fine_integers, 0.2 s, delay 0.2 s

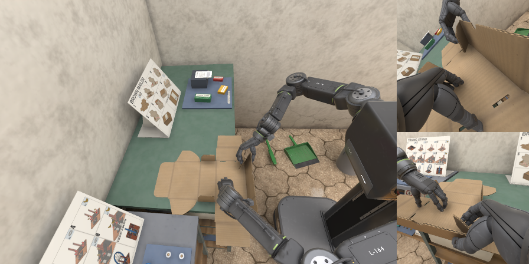R 486 -92 51, 1 65 -76, 100 -2 0, 27, tips 13 21 104, 17 62 105, 3 60 105, -10 58 102, -23 60 92. L 567 50 13, 4 0 -100, -8 100 -1, 78, tips 14 5 105, 18 -84 106, 3 -87 104, -11 -86 103, -24 -85 87. Base. Camera 577 416 844, 14 -65 -75, -99 -11 -10
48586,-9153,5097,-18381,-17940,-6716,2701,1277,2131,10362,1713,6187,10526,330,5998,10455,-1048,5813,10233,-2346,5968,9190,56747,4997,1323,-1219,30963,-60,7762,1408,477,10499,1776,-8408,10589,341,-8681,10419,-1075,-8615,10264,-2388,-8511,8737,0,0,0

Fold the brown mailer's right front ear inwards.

48416,-9084,5044,-18009,-18223,-6578,986,1375,3346,10148,1713,5278,10391,331,5491,10420,-1048,5476,10233,-2348,5617,9191,56797,5160,418,-1211,31029,187,7813,1222,516,10514,1745,-8463,10582,325,-8605,10539,-1071,-8633,10260,-2391,-8527,8751,2,-2,-2
